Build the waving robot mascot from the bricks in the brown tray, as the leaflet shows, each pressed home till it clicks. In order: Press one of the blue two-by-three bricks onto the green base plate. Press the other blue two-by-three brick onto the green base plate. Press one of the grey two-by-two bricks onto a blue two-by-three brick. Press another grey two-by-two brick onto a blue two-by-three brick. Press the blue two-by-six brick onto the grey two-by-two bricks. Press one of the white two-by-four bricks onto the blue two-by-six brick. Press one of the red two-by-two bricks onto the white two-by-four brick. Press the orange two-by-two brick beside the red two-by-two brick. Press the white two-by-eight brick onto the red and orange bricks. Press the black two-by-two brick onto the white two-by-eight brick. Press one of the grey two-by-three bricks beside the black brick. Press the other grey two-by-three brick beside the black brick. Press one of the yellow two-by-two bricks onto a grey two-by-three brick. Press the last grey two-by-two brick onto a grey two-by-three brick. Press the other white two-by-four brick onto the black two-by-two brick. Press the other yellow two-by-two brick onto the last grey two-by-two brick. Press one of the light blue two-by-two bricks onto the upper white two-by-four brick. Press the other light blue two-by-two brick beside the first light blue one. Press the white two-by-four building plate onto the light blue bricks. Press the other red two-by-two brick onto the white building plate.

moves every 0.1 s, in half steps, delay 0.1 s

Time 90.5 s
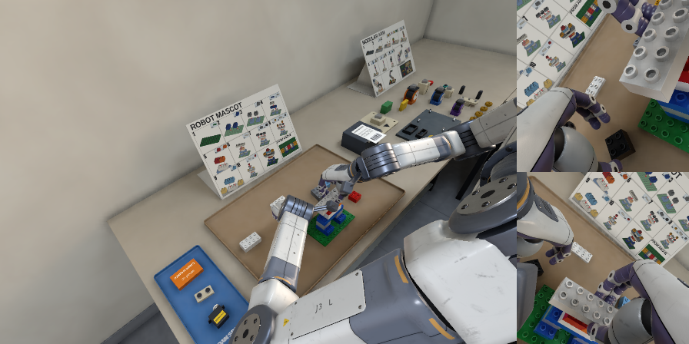C543 R543663391500600500433500574025t515527624i524567625m506567625r490542556l478542551e636629406 L512684382501600500516500401048t515485624i524422625m506422625r490460566l479461559e495618280

R504506499499502502500
R506510500499504504500
R503512499
R498510499
R497506503
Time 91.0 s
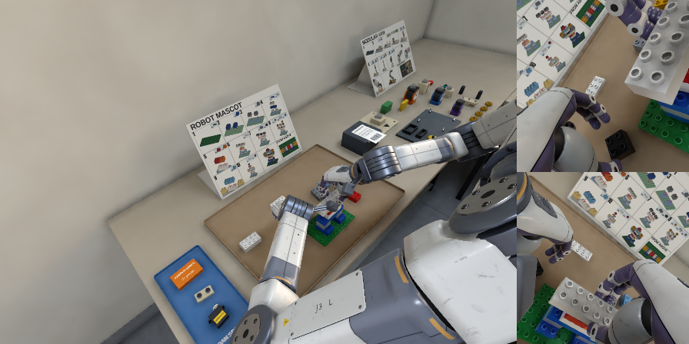C543 R544665391498600500434499575025t515527624i524567625m506567625r490542556l478542551e638629405 L512684382501600500516500401048t515485624i524422625m506422625r490460566l479461559e495619280

R500504506
R501504503
R503504497
R502504494
R498504495500500500500
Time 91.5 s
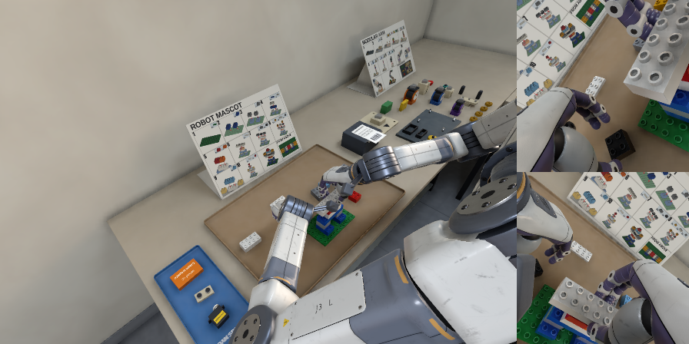C543 R544665391498600500434499575025t515527624i524567625m506567625r490542556l478542551e638629405 L512684382501600500516500401048t515485624i524422625m506422625r490460566l479461559e495618280

R497502501
R498504506
R501508504
R502514501
R503520499
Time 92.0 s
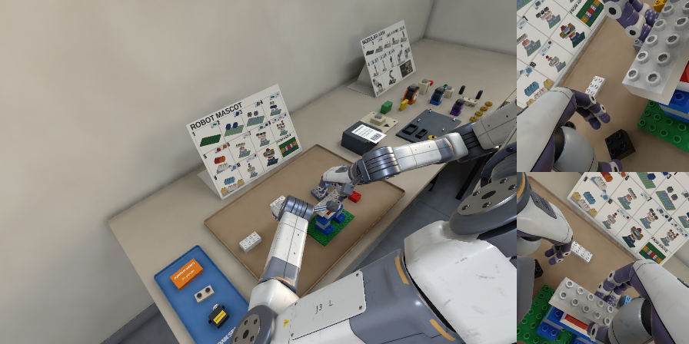C543 R544665391498600500434499575025t515527624i524567625m506567625r490542556l478542551e638629405 L512684382501600500516500401048t515485624i524422625m506422625r490460566l479461559e495619280

R503526499
R503530499
R503532499
hold
hold
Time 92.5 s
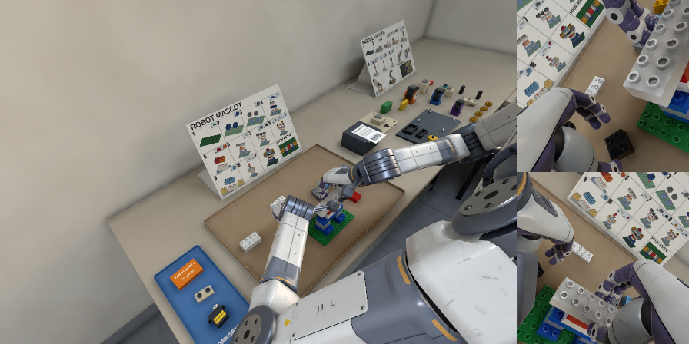C543 R543667391497600500434498575025t514527624i524566625m506567624r490542556l478542551e638630404 L513684382500600500516500401048t515485624i524422625m506422625r490460566l479461559e495618280

R503514499t504531488i498483494m500485494r500501500 L499528504500500500500t500494500i500506500m500505500
R503504499t501511498i499494499m500495499e498496506 L499550504t500488500i500512500m500511500
R503500499t500499500i500501500m500501500r500499500 L501548503t500488500i500512500m500511500
R503500499t500497500i500503500m499503500r500499500 L502524501t500489500i499512500m500511500
Rt500496500i500505500m500505500 L501506498t501497499i499501500m500501500
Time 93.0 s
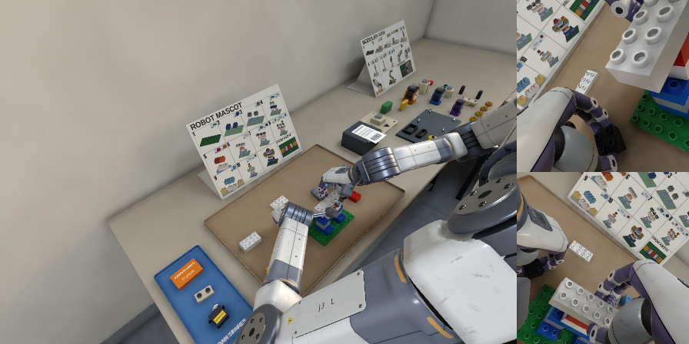C543 R544666391498600500434499575028t514525624i524568626m506569625r490542556l478542551e638629405 L512692383501600500516500401029t515476625i524432625m506431625r490460566l479461559e497621281

R503498499t500488500i500512500m500512500r500499504l500498504 Lt502485496i499506498m500504498r500500498l500499498
R499486502500494500500t500490500i500511500m500512500l500499503 Lt503474491i498511496m500509495r500500497l500500497
R496470505500486500500t501494500i500506500m500506500r500499508l501498506 Lt503472490i498514496m500512495l501500497
R491452518500470500500m500499500l501500503 L499500502t503471489i498516495m500514495r500500497l501500497
R487446531501456498500i500498500l500500503 Lt503472490m499514495r500500497
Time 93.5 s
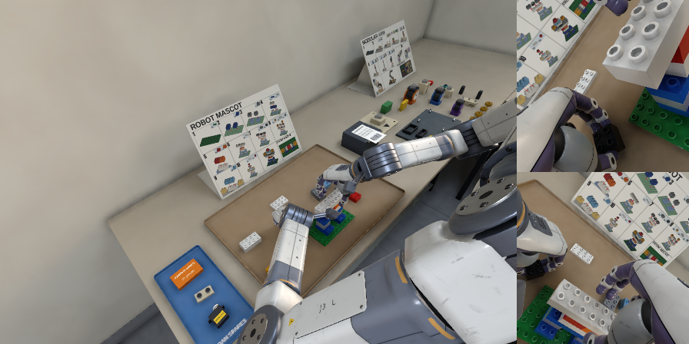C543 R544662392498600500430499571051t515515624i524580625m506581625r490540562l478540556e638628406 L513692382501600500516500401026t515473624i524432625m506432624r490460563l479461557e498621281

R481458548501446498500r500500502l500500502 Ll500500498
R478480562500444500500 Lr500500497l500500498
R480502569500444500500r500500501
R484520571500442500500r500500501l501500501 L500496500501498503500r500499497l500499498
R488536564498444499500e516448544 L500474500501496503500
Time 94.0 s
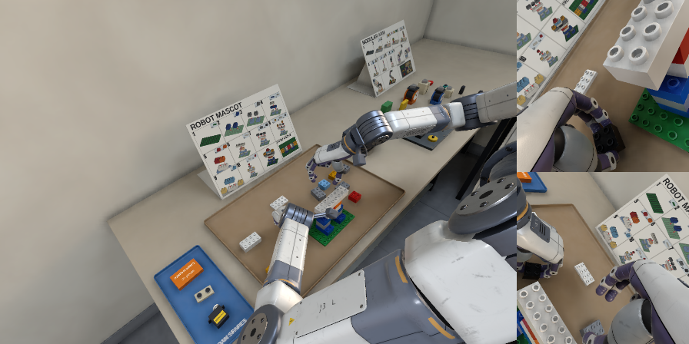C543 R539656405500600500405500532048t515515624i524578626m506578625r490540566l478540558e642616420 L512692383500600500516500401026t515473624i524433625m506432625r490460559l479461553e498621281

R494548559497444501500l500499501e508452537 L503446503500490500500
R501556551499444502500l500499501 L504408514500480500500r500499498l500499499e488490509
R506564544499444502500 L513384524500468500500e495496526
R510570533500444500500 L532378537500462500500e508508549
R512572526500446500500 L553388542498460499500r499499499l500499499e525520574
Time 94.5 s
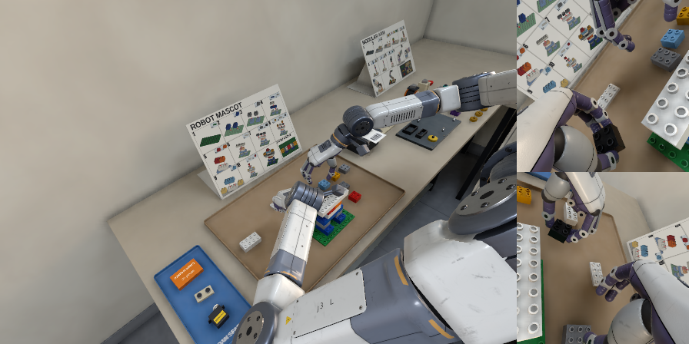C543 R539669418500600500401500484048t515515624i524578626m506578625r490540566l479539560e643605429 L514673386499600501532501405026t515473624i524433625m506432625r490458556l478459552e496620282

R512568515500450500500 L581406541498460499500e546530593
R509558510499456502500 L603430532498460499500e566538595
R506542502501470503500 L612464514500464500500e576540580
R503530499502482501500 L604490501500468500500e577536559
R501516498 L575514492500478500500
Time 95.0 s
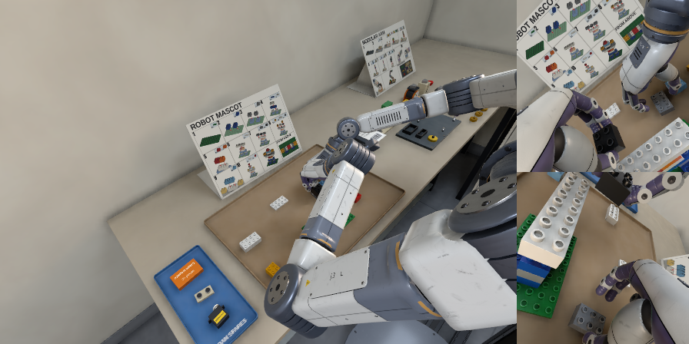C543 R541683421499600500413499451048t515515624i524578626m506578625r490540566l479539560e637607428 L536655392500600501561500421026t515473624i524433625m506432625r490458556l478458551e508627301

L545524493498488499500
R500502500500500500500 L517522495
hold
hold
hold
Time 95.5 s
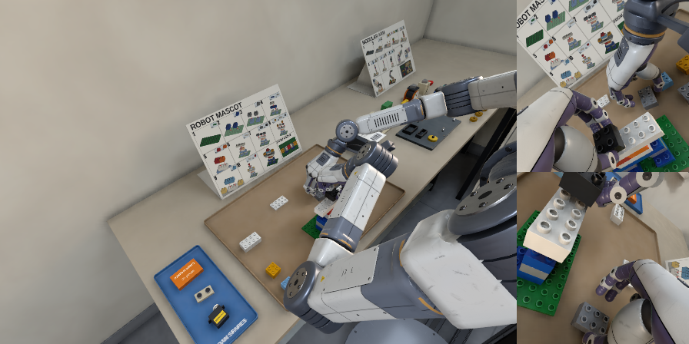C543 R541685421500600500414500449048t515515624i524578626m506578625r490540566l479539560e636608427 L544659391500600500567500426026t515473624i524433625m506432625r490458556l478458551e517631304

L500504500500498500500
L498510499
L500512500500498500500
L502510501
L503506497
L502504494
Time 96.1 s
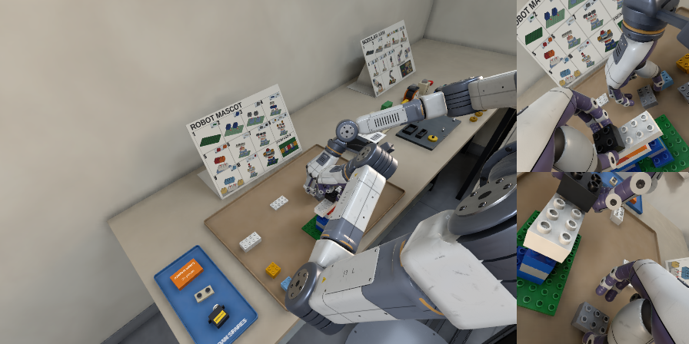C543 R541685421500600500414500449048t515515624i524578626m506578625r490540566l479539560e636608427 L544661391500600500568500427026t515473624i524433625m506432625r490458556l478458551e517632304

L499504497
L497502503
L498502506
L502502505
L503502499
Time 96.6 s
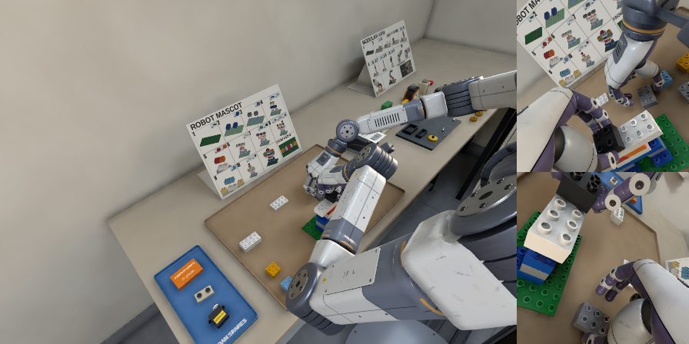C543 R541685421500600500414500449048t515515624i524578626m506578625r490540566l479539560e636608427 L544661391500600500568500427026t515473624i524433625m506432625r490458556l478458551e518632304

L502502494
L499506496
L498512499
L497518501
L497520501
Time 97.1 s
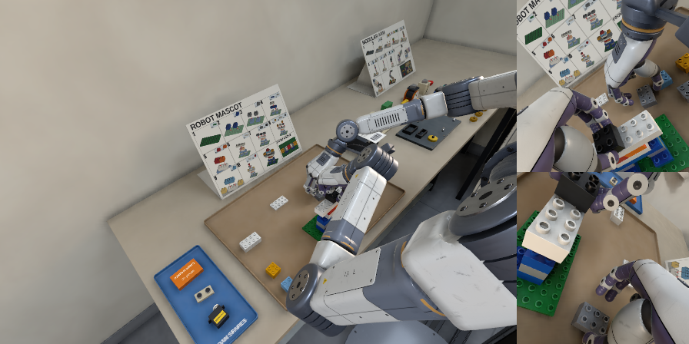C543 R541685421500600500414500449048t515515624i524578626m506578625r490540566l479539560e636607427 L544661391500600500568500427025t515473624i524433625m506432624r490458556l478458551e518632304

Lt502472490r500499500
L498514499
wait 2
R501526503t500512501i500488500m500489501 L498508499t501485496i499508498m500506498
R504548501 L498500499t501500500i500501500m500501500
R504544499t500511500i500487500m500488500 Lt500502500i500498500m500498500
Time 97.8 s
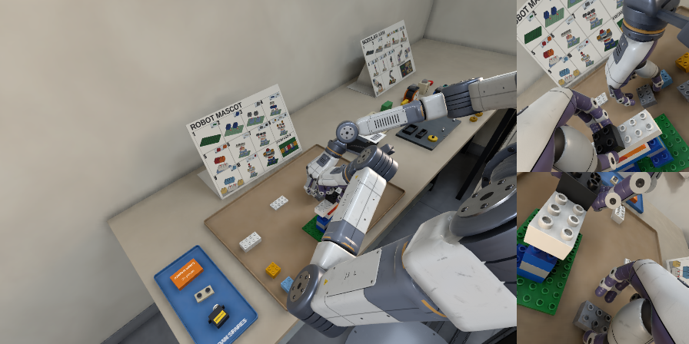C543 R541688421500600500414500449038t515520625i524573626m506573626r490540566l479539560e636608427 L544662391500600500568500427026t515474624i524433625m506432624r490457556l478458551e518632303

R502520501t500510500 L500498500t500504500i500496500m500496500
Rt500506498i500497499m500497499 Lt500510500i500489500m500489500r500501502l500501501
R502504501t501518495i499492497m500493497r500500497l500501498 L498496499t500511500i500489500m500489501r500500504l501503503
Rt503528489i498487495m500488494l501500497 L489478494t500507500i500494500m500494501r500501504l500501504
Rt503530489i498485495m500486494r500500497l501501497 L475462481500498500500t500502500r500502507l501501503e474488491
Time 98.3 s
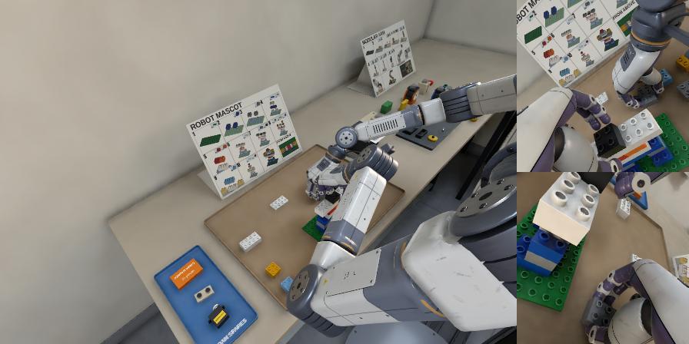C543 R542691421500600500414500449027t515525625i524567625m506567625r490540565l478539559e635611425 L544661391500600500568500427048t515485624i524422625m506421625r490458559l478460553e518632303

Rt503530489i498484495m499485494r500500497l501501497 L443464452t500499500l501501506
R500500500r500500497 L414486425500498500500
R501488498501504498500r500500497l500500498 L398510411500498500500r500500502
R501472498501512498500r500500497l500500498 L396528410500496500500r500500502e441464373
R500452500500530500500 L400542412e447454373
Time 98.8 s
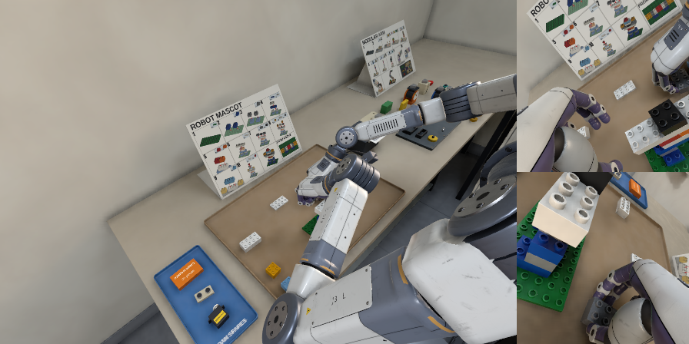C543 R542690420500600500413500451026t515526624i524566625m506567625r490540560l479540555e635610425 L526657376500600500569500428048t515485624i524422625m506422625r490460565l479461559e507628289

R503440497500546500500m500486495r500501497l500501498 L403552415e458448379
R505432493500554500500 L406562418500496500500e470448388
R507430487500554500500 L411570422e479448403
R506432483499556502500r500501499l500501498 L426574434
R509434482500556500500 L442576448500498500500
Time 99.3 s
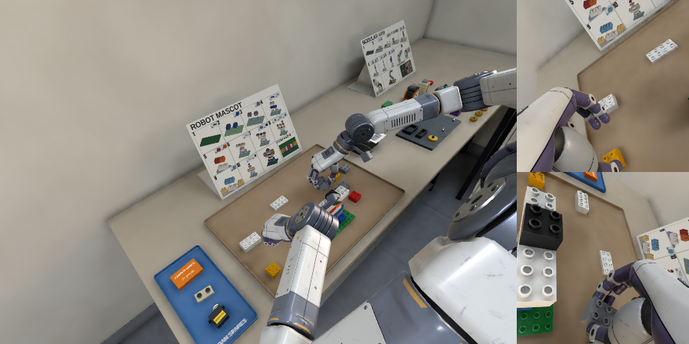C543 R543675419500600500401500488026t515526624i525566625m506567625r490541557l478541552e644605429 L503672356500600500571500430048t515485624i524422625m506422625r490460566l479461559e497616260

R512436477500556500500 L466564471
R516438472500556500500r499501499 L482550485
R519446464500556500500 L495528496
R521452459500556500500
R524462451498556499500
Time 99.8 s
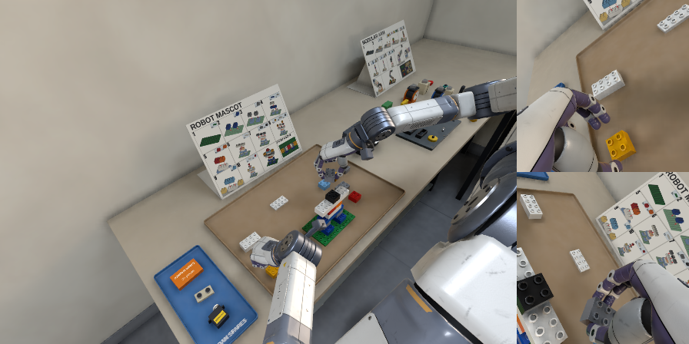C543 R546660412500600500406499535026t515526624i525566625m506567625r490542556l478542551e650610425 L496684350500600500572500430048t515485624i524422625m506422625r490460566l479461559e498614253

R527472446499556497500
R527492448501552498500
R522510457501544498500
R514522471501530498500
R507524486499516497500t505530489i497484495r500501500
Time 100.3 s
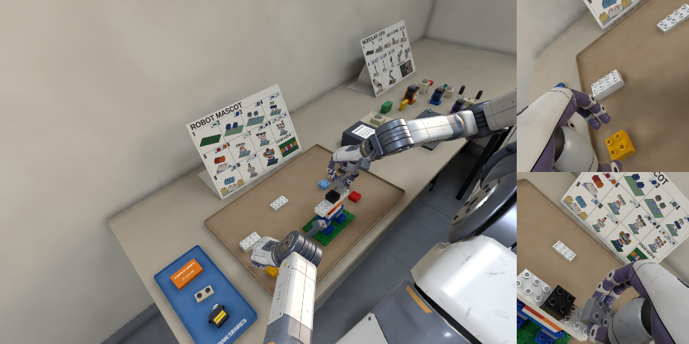C543 R552656401499600500429499571026t515526624i525566625m506567625r489542556l478542551e647620416 L496684350500600500572500430048t515485624i524422625m506422625r490460566l479461559e498614253

R501516496
hold
hold
hold
R499500496514500486500
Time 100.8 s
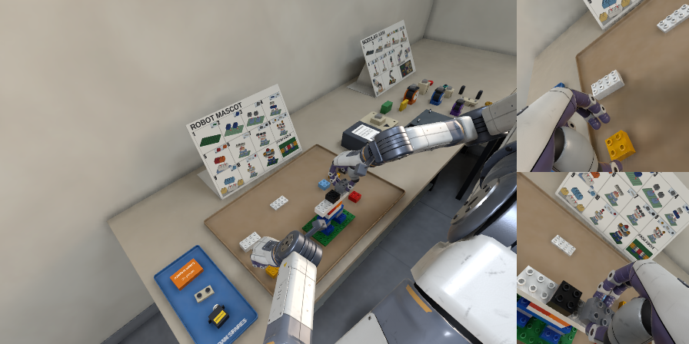C543 R553659400500600500433500574026t516526624i524567625m506567625r490543556l478542551e646623413 L496684350500600500572500430048t515485624i524422625m506422625r490460566l479461559e498614253

R500500494526502473500e437504497
R498498493523502476500
hold
R502500501
hold
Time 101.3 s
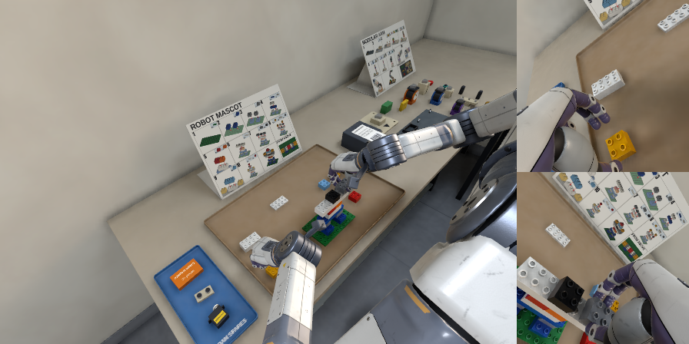C543 R553658399513598512433500575026t516526624i524567625m506567625r490543556l478542551e637623412 L496684350500600500572500430048t515485624i524422625m506422625r490460566l479461559e498614253

hold
hold
R498504499500496500500
R497506501500494500500
R497508501t502530489
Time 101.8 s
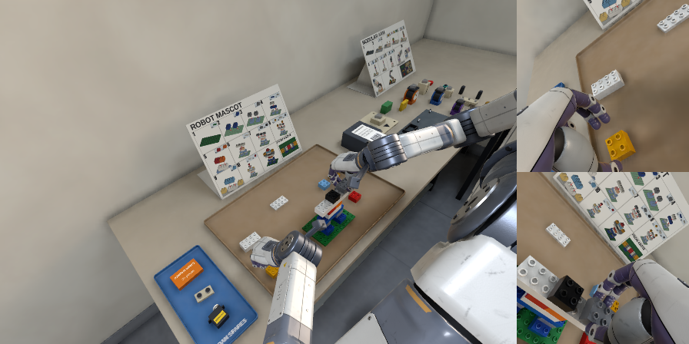C543 R553659399513598512432500573026t516526624i524567625m506567625r490543556l478542551e637623413 L496684350500600500572500430048t515485624i524422625m506422625r490460566l479461559e498614253

R496508501
R497506503
R499504504
R502502501
R503502497
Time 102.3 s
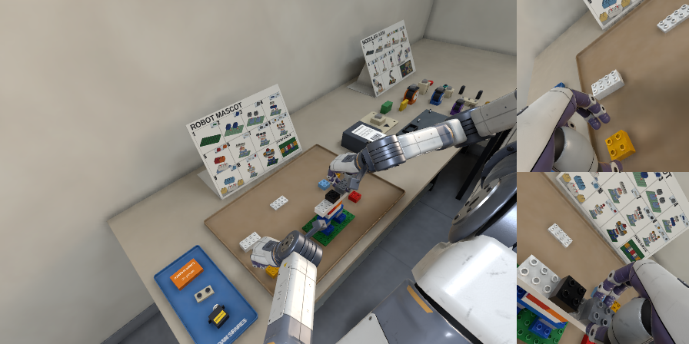C543 R553660400513598513431500573026t516526624i524567625m506567625r490543556l478542551e638623413 L496684350500600500572500430048t515485624i524422625m506422625r490460566l479461559e498614253

R501502496
R497502497
R497502501
R498502506
R501508504
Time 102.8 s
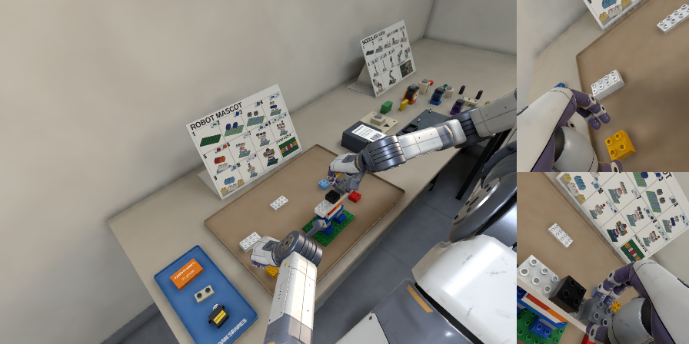C543 R552660399513598513431500573026t516526624i524567625m506567625r490543556l478542551e637623412 L496684350500600500572500430048t515485624i524422625m506422625r490460566l479461559e498614253

R502514501
R503518499
R503520499
hold
hold
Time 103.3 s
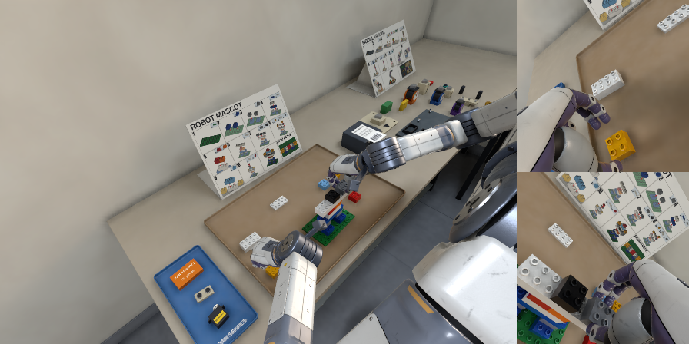C543 R552661400512598513431499573025t515526624i524566625m506567625r490543556l478542551e638624412 L496684350500600500572500430048t515485624i524422625m506422625r490460566l479461559e498614253

R503508499t502523493i498488497m500490497
R503500499t501508498i500496499m500496499
Rt500499500i500501500m500501500
R500500500t500497500i500503500m500503500
Rt500495500i500505500m500505500
R500494500t500494500i500506500m500506500r500498503l500498504
